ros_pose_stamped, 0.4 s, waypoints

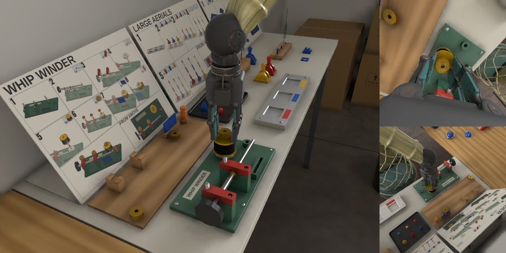R 767 23 91, 0 0 -100, -99 -17 0, 36. Camera 557 653 537, 36 -75 -55, -91 -40 -5
pose: {position: {x: 0.7672, y: 0.0234, z: 0.0915}, orientation: {x: -0.766, y: 0.643, z: 0.000, w: 0.001}}
gripper: {position: 0.0365}

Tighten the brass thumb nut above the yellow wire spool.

pose: {position: {x: 0.7685, y: 0.0227, z: 0.0903}, orientation: {x: -0.962, y: 0.272, z: 0.000, w: 0.001}}
